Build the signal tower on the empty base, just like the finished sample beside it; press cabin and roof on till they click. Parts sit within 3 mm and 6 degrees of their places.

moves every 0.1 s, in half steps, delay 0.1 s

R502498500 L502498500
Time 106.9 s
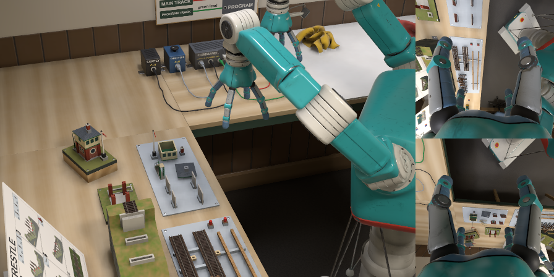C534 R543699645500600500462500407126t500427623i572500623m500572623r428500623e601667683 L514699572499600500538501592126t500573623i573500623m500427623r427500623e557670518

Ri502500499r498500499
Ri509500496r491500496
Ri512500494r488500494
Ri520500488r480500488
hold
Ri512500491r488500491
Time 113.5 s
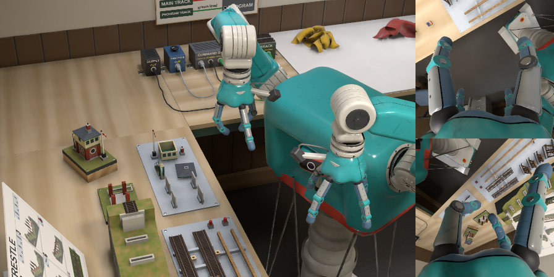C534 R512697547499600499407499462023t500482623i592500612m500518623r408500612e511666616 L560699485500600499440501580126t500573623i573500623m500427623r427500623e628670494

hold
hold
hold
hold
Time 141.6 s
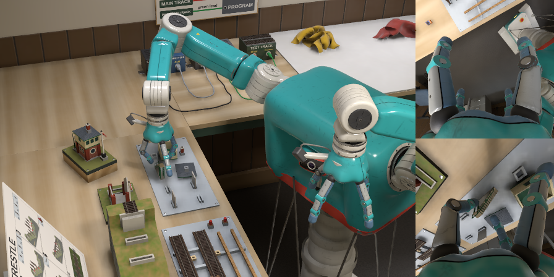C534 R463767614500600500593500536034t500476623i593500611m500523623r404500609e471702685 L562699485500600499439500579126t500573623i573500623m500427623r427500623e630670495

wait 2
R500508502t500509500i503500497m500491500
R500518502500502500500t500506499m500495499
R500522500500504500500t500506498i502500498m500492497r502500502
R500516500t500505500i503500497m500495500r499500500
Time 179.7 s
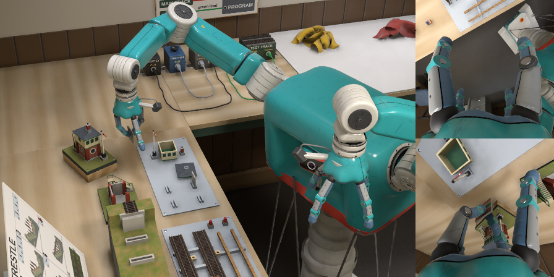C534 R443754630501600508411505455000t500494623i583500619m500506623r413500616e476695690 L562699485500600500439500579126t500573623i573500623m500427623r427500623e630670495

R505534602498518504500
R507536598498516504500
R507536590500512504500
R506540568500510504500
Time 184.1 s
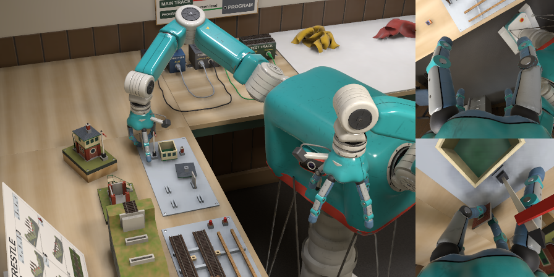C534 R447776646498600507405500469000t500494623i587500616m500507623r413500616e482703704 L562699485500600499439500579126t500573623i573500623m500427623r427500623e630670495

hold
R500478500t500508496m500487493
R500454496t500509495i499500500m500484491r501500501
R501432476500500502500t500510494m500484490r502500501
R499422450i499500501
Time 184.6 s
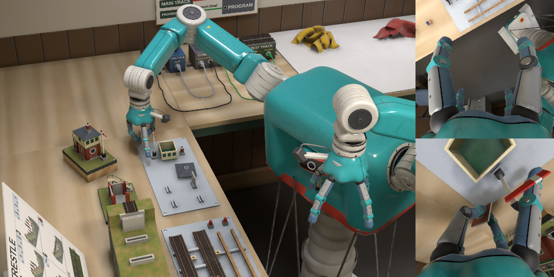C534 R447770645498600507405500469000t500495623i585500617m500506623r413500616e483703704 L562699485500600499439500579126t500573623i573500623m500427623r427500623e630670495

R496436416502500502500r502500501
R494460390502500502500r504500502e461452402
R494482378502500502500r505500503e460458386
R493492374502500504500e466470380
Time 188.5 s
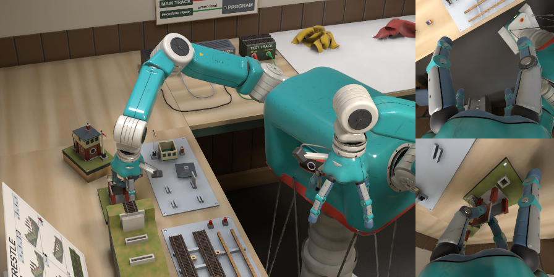C534 R443764580486595527406496467000t500495622i584500618m500506623r423500621e473694633 L562699485500600499439500579126t500573623i573500623m500427623r427500623e630670495

R502504502t500509495m500483490r501500500
R502506502
R502508502
R502508502
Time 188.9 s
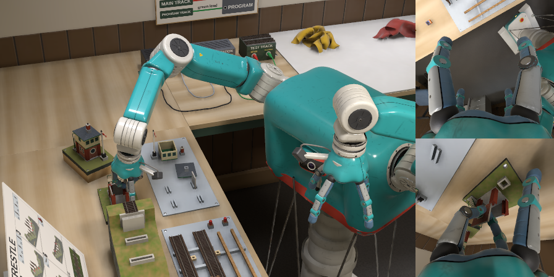C534 R444765580486595527406496467000t500494623i584500618m500506623r424500622e472695633 L562699485500600499439500579126t500573623i573500623m500427623r427500623e630670495

R502508500
R502506500
hold
hold
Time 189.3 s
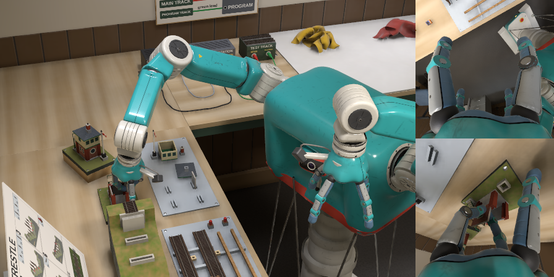C534 R444767580486595527406496467000t500495623i584500618m500506624r424500622e472696632 L562699485500600499439500579126t500573623i573500623m500427623r427500623e630670495

hold
R500500502
R500504502498500498500
R500508502494500498500
R502508502492500496500
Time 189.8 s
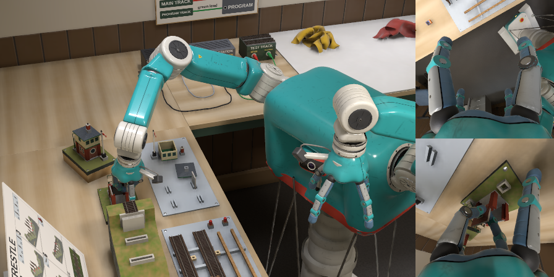C534 R443768580487596526406496467000t500494623i584500618m500506624r424500622e471696633 L562699485500600499439500579126t500573623i573500623m500427623r427500623e630670495

R502508502490500497500
R502508502490500497500
R500508504490500497500
R500508504488500497500
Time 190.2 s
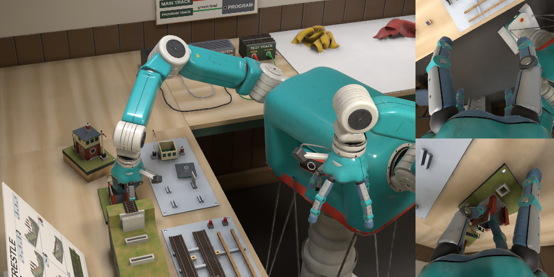C534 R443771580489598519405496468000t500494623i584500618m500506624r424500621e470697637 L562699485500600499439500579126t500573623i573500623m500427623r427500623e630670495

R502510502488498497500
R500508502490498497500
R500506502492500496500
R502502502494500498500
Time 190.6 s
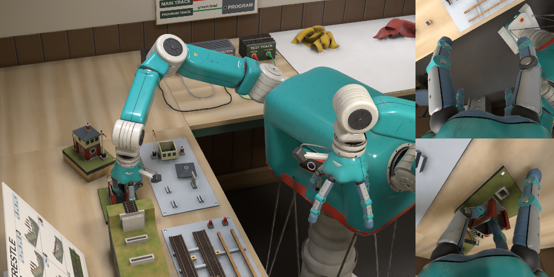C534 R443773580492599512406496467000t500494623i584500618m500506624r424500621e468699641 L562699485500600499439500579126t500573623i573500623m500427623r427500623e630670495

R502500502
hold
hold
hold
Rt500507496m500487492r501500500
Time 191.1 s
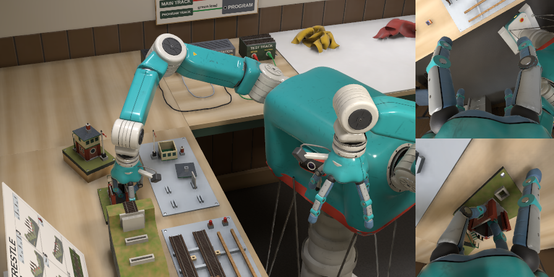C534 R443774580492599510406496467000t500494623i584500618m500506624r425500622e468699642 L562699485500600499439500579126t500573623i573500623m500427623r427500623e630670495

R502496502t500502499i501500500m500495498r501500500
R502494502t500499500m500501500r499500500
R500490502t500498500m500502500r499500500
R502484502t500497499m500503499e506486500
R502476500t500496499i499500501m500504499e506486500
R502470500t500488500i505500496m500512499r490500495e504488502
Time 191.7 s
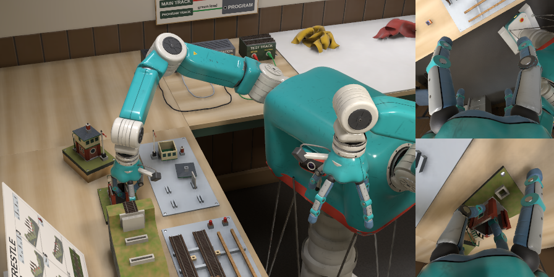C534 R444772581492599510406496467004t500492623i585500618m500509624r424500622e469697642 L562699485500600499439500579126t500573623i573500623m500427623r427500623e630670495

R500464504i508500494m500511500r487500492
R503452514i508500494r487500492
R510440532498500498500i508500494r490500493
R517442565496502496500i504500497r492500494
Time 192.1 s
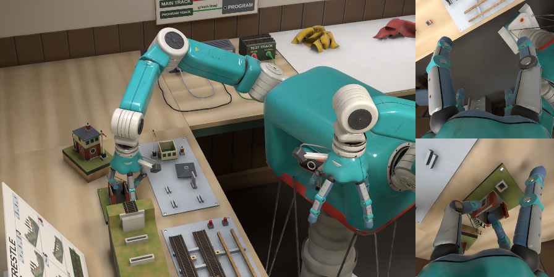C534 R444765582492599510406496467024t500481623i589500615m500518623r413500616e469694644 L562699485500600499439500579126t500573623i573500623m500427623r427500623e630670495

R525454599496502496500i503500497r494500495
R530462617494500496500i503500497e519480627
R532466620494500496500e527490631
R532468618496502494500
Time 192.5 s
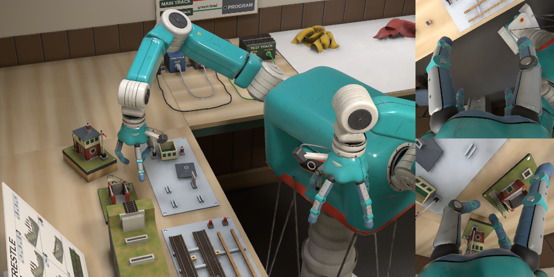C534 R449754603495600505405497468027t500480623i592500612m500520623r405500609e473689673 L562699485500600500439500579126t500573623i573500623m500427623r427500623e630670495

R530472619496502494500
R528482611496500494500
R525496597496500496500
R518522567498500496500
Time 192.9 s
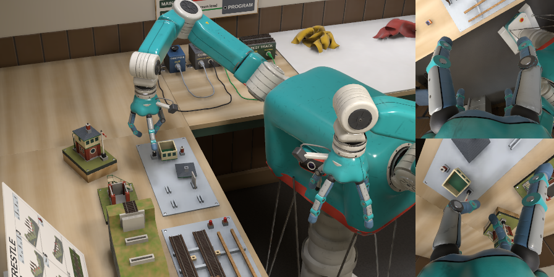C534 R455750628498600501405499469027t500480623i592500612m500520623r404500609e481695698 L562699485500600500439500579126t500573623i573500623m500427623r427500623e630670495

R510544536
R505546514
R502532504
R500516502
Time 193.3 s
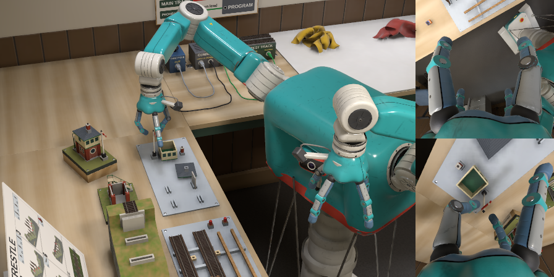C534 R457758635500600500405500468027t500480623i592500612m500520623r404500609e483699702 L562699485500600499439500579126t500573623i573500623m500427623r427500623e630670495

hold
R500498500
hold
hold
R502508500498502500500t500504500i504500496m500495500
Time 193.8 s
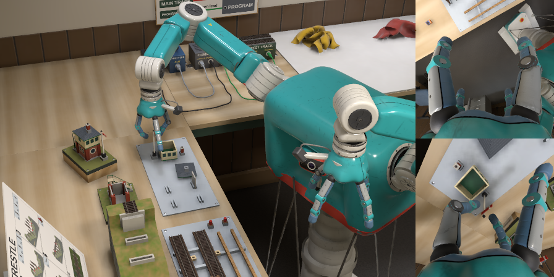C534 R457760635500600500405500469027t500480623i592500612m500520623r404500609e482699702 L562699485500600499439500579126t500573623i573500623m500427623r427500623e630670495

R504520500m500494500
R504522502500502502500t500504500
R502516502t500504500m500494499
R502508500t500504500m500494499
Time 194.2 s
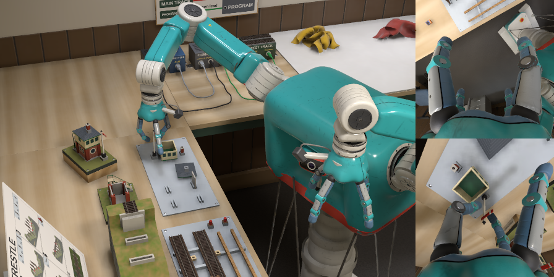C534 R458764635499600500405499470017t500484623i592500612m500515624r404500609e482700702 L562699485500600499439500579126t500573623i573500623m500427623r427500623e630670495

Rt500504500m500495500
Rt500505500m500495500
Rt500505500m500495500
Rt500505500m500495500
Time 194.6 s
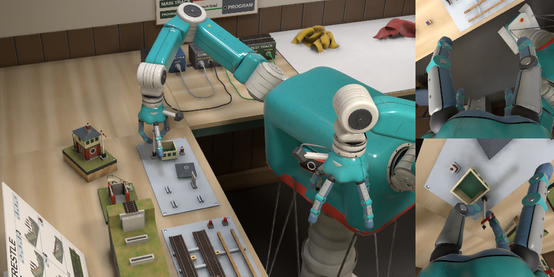C534 R458765635499600500405499470006t500490623i592500612m500509623r404500609e482700702 L562699485500600499439500579126t500573623i573500623m500427623r427500623e630670495

Rt500505500m500495500
Rm500497500
R500498502t500503498i503500497m500494496
R500496502t500506495i501500499m500489492r504500503
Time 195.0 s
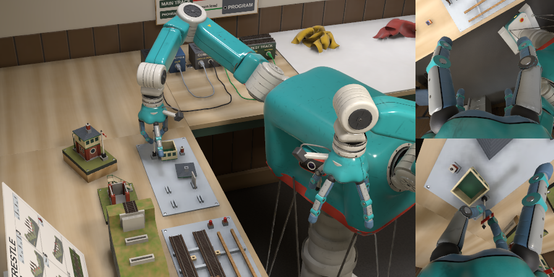C534 R458764634499600500405499470001t500493624i592500612m500507625r404500609e482700702 L562699485500600499439500579126t500573623i573500623m500427623r427500623e630670495

R500488502t500508494i498500502m500485490r505500504
R502474498i496500503m500487492r505500504
R499456488i496500503r505500504
R496444470i496500503r505500504e493472472
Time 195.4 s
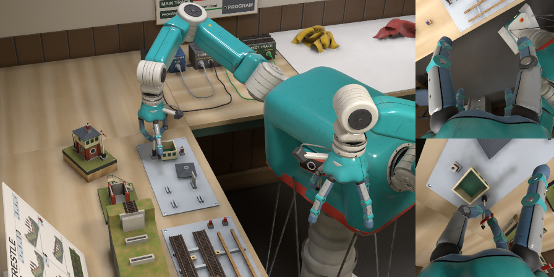C534 R457761634499600500405499470000t500493622i589500615m500505622r409500612e482699702 L562699485500600499439500579126t500573623i573500623m500427623r427500623e630670495

R491452436i496500503r506500504e479458439
R485464405r506500504e467454410
R480476387i498500501r506500504e464458390
R480480383r506500503
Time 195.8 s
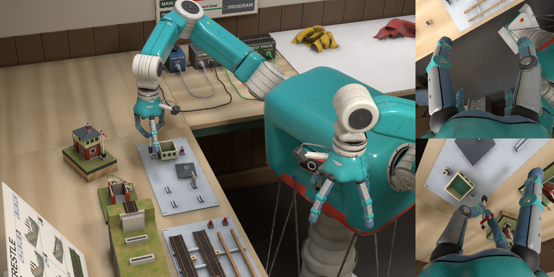C534 R455752619499600500405499470000t500493622i585500617m500505622r415500617e476690684 L562699485500600499439500579126t500573623i573500623m500427623r427500623e630670495

R482482383m500488493r506500503
R482482383498498498500r505500503
R482482385r505500502
R482486387e498500384
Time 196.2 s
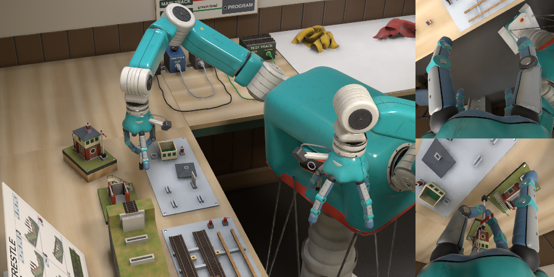C534 R451749593500600500405500469000t500493622i581500620m500505623r421500620e472688659 L562699485500600499439500579126t500573623i573500623m500427623r427500623e630670495

R485500399
R488516417
R491536450
R497544476
